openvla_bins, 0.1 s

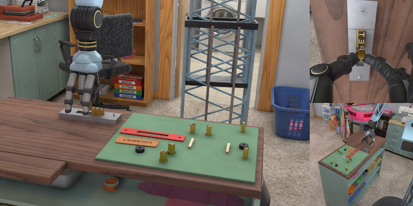R -227 -10 1412, -3 95 30, -26 29 -92, 8, tips 0 -18 175, 30 94 177, 0 14 177, -30 94 176. Camera 1359, 3 -94 -35

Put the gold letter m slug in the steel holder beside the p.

128 130 129 128 128 128 0 128 128 128 128 128 128 128 128 128 128 128 128
